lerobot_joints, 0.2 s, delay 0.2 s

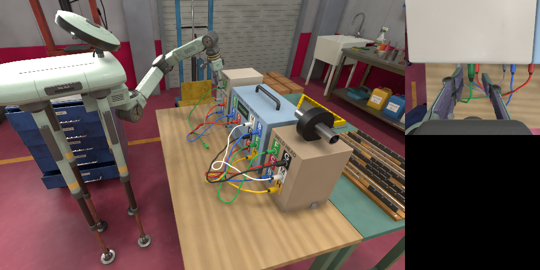R joints -35 115 63 86 75 106 136, 733 -127 1087, 25 -7 -97, -27 -96 0, 39. Torso joints 564. Base. Camera 33 -1096 1549, 42 70 -57, 86 -52 0
{"j1.pos": -35.4, "j2.pos": 115.5, "j3.pos": 62.6, "j4.pos": 86.4, "j5.pos": 74.8, "j6.pos": 105.9, "j7.pos": 136.1, "grip.pos": 33, "t1.pos": 563.8, "forward.pos": 0.0, "left.pos": 0.0, "turn_left.pos": 0.0}

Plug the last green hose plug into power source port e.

{"j1.pos": -34.6, "j2.pos": 116.3, "j3.pos": 57.5, "j4.pos": 96.6, "j5.pos": 69.2, "j6.pos": 105.9, "j7.pos": 131.2, "grip.pos": 33, "t1.pos": 563.7, "forward.pos": 0.0, "left.pos": 0.0, "turn_left.pos": 0.0}
